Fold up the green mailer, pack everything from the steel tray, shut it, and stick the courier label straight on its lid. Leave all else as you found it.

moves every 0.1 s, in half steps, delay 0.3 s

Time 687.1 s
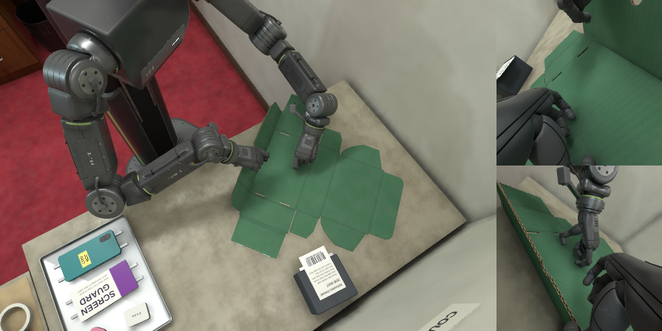C567 R508720347514599501599486507031t511509591i513569591m506536562r491533555l482533550e413701317 L546735357500600500535500594031t513491591i513431591m505463563r492466555l482467550e521690443

hold
R500498503t501500499 Li500499500
hold
hold
R500500503 Lt504502500
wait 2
Re505482477
R501498502t500499500e514454444
Re524426419
Re527410414
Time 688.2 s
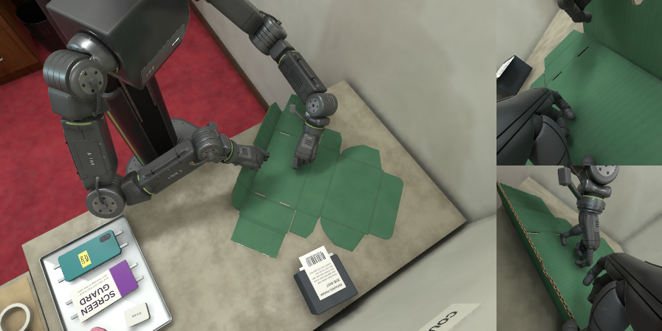C567 R508720347514599501599486507031t513510591i513569591m506536562r491533555l482533550e413701316 L546735357500600500535500594031t513491591i513431591m505463563r492466555l482467550e521690443

Re530404422 Lt503503500
Re535404431
Re537406442 Li499499500
Re540408452
Re541408461
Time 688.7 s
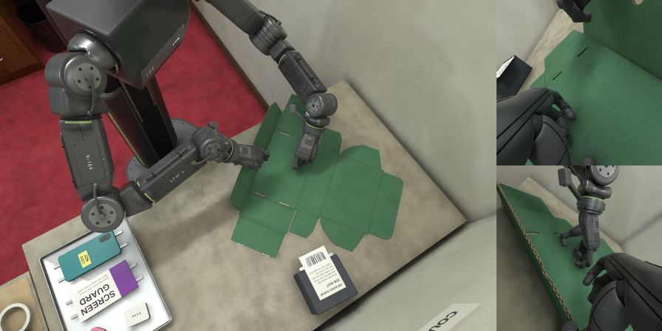C567 R508720347514599500599486507032t513509591i513569591m506536562r491533555l482533550e419684300 L546735357500600500535500594031t513491591i513430591m505463563r492466555l482467550e521690443

Re544408469
Re545406473
Re550404481
Re553404489 Lt503502500
R498502497500496500500e548408495
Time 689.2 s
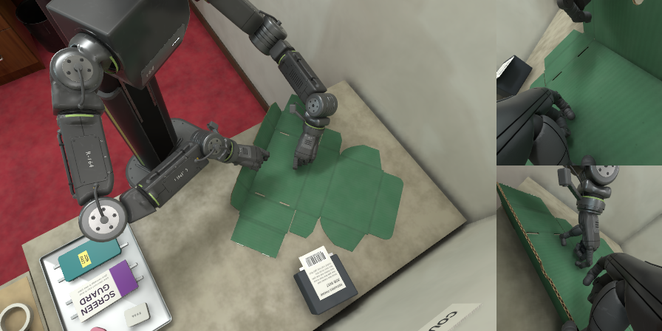C567 R508720347515599501599485507032t513509591i513569591m506536562r491533555l482533550e427665292 L546735357500600500535500594032t512491591i513430591m505463563r492466555l482467550e521690443

R492508469501484502500e507424490 Li500500501
R484516436500468503500e467432482
R478520410500456503500t499501499e447442481
R475520403500452500500e458438486
R472518402500452500500
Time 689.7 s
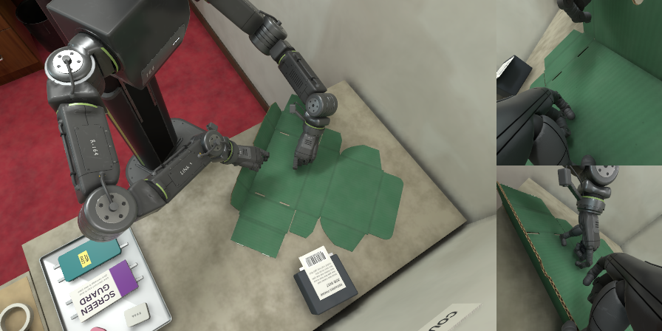C567 R508721345514599502598486511032t513509591i513569591m506536562r491533555l482533550e432647289 L546735357500600500535500594032t513491591i513430591m505463563r492466555l482467550e521690443

R477514406499454498500
R510502424500460500500e542436514
R550490450500468500500e571452523
R581480486500480503500e591470531
R593474517t499499500e592478536
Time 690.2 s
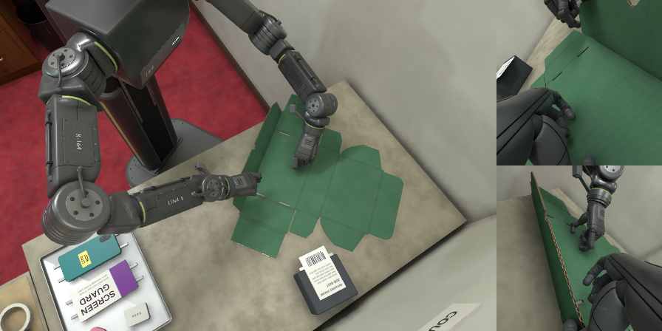C567 R502725325513599506589485543031t513510591i513569591m506536562r491533555l482533550e428634288 L546735357500600500535500594032t512491591i513430591m505463563r492466555l482467550e521689443

R585476550e582486535 Lt502502500
R569482573
R544490589
R520500594
R496508591
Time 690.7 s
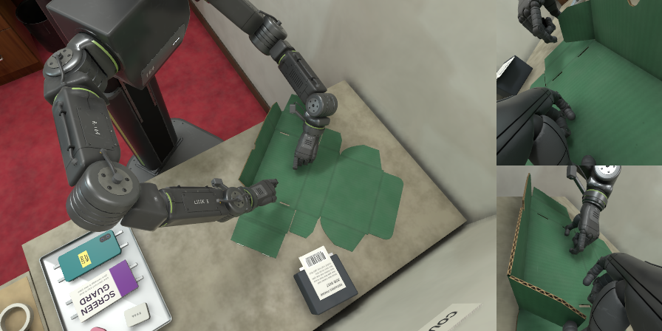C567 R518721325512599508584486553032t512509591i513569591m506536562r491533555l482533550e445629295 L546735357500600500535500594032t513491591i513430591m505463563r492466555l482467550e521690443

R479516581 Lt502501500
R472518564
R471518545t501500500
R480512527 Li500501500
R490504510
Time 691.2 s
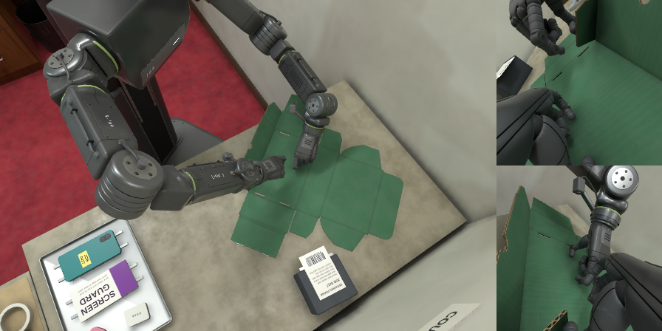C567 R520722343512599508584486553032t512509591i513569591m506536562r491533555l482533550e451632298 L546735357500600500535500594032t512491591i513430591m505463563r492466555l482467550e521690443

R510486483t502500500
R524470458
R525458435
R511454426
R493450431t499500500
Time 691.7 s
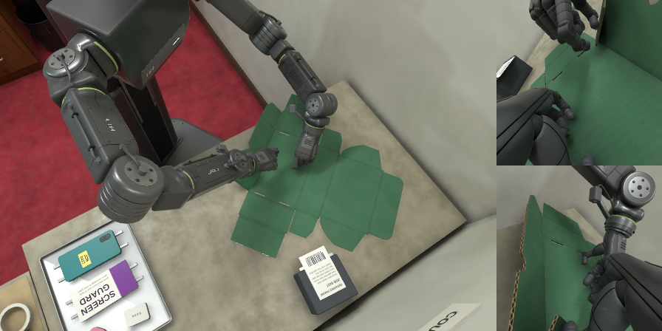C567 R518723346512599508584486553031t513509591i513569591m506536562r491533555l482533550e450632297 L546735357500600500535500594031t512491591i513430591m505463563r492466555l482467550e521690443

R483450438
R499452432e468464493
R524460419498498501500e485486496
R554484410498496501500
R574508411498496501500e532552504 Lt503502500
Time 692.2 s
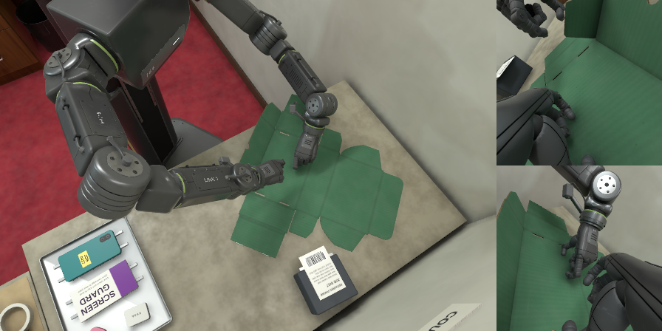C567 R519713332512599508584485553031t513509591i513569591m506536562r491533555l482533550e444621296 L546735357500600500535500594031t512491591i513430591m505463563r492466555l482467550e521690443

R583528414500496500500e549578510
R587536419500496500500e557592518
R584540421e569594532
R578546427499496498500e575604547 Le497504500
R565558439
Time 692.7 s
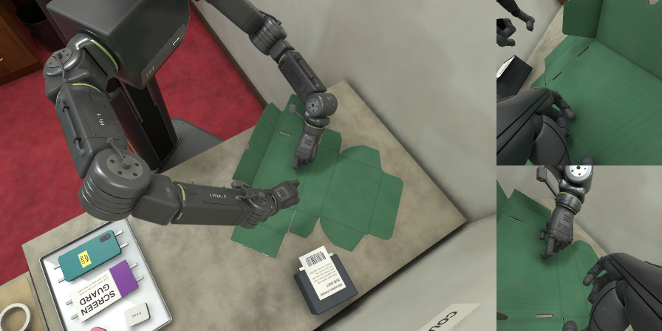C567 R531712313511599508582486555031t513509591i513569591m506536562r491533555l482533550e450631297 L546735357500600500535500594031t512491591i513431591m505463563r492466555l482467550e521690443

R550570452
R530578469
R513574484
R502552496e536598578
R497528502499500498500e520558552 Li500500501
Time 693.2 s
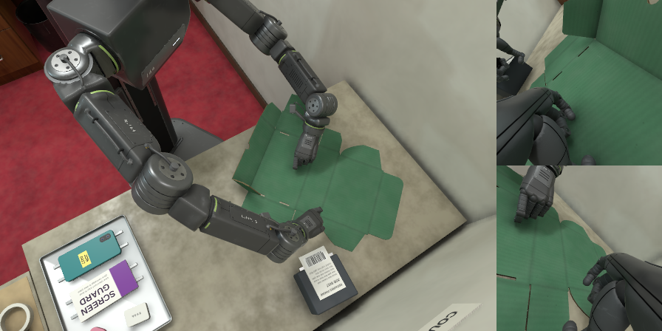C567 R545723299511599509581486557031t513509591i513569591m506536562r491533555l482533550e464654309 L546735357500600500535500594031t513491591i513431591m505463563r492466555l482467550e521690443

hold
hold
Li499499500
hold
hold
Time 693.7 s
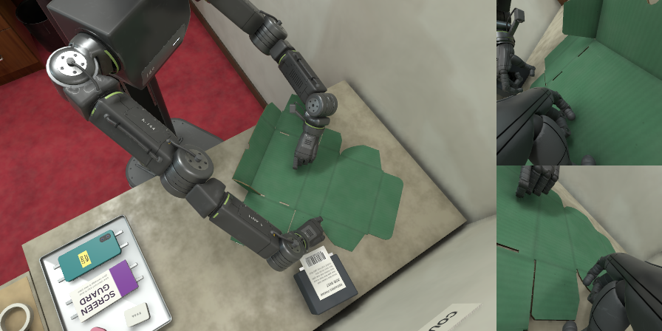C567 R546732297511599509581486557031t513509591i513569591m506536562r491533555l482533550e468666319 L546735357500600500535500594031t513491591i513431591m505463563r492466555l482467550e521690443

R487506506498504501500
R473508514500510500500
R465510520500512500500e438440409
R470512519 Lt502502501
R478512513
R476510512500506500500
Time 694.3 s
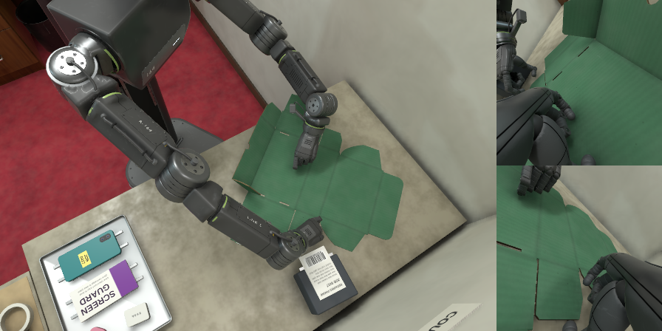C567 R544733298511599508583486555031t513509591i513569591m506536562r491533555l482533550e462658308 L546735357500600500535500594031t513491591i513430591m505463563r492466555l482467550e521690443

R468506510500510500500
R459504512500514500500t501499500
R457504511502516499500t502498500 Lt501502501i500500501
R458502510502516499500 Lt500501500
R469498508501512502500t504497500
